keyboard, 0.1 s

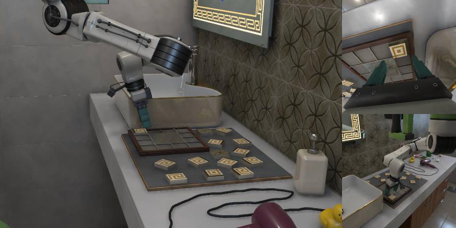R -81 476 1588, 26 96 6, -20 0 98, 70. Base. Camera 1349, 1 27 96, 100 -3 0

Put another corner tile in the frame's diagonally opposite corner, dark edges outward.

> d21 r4 s6 e2
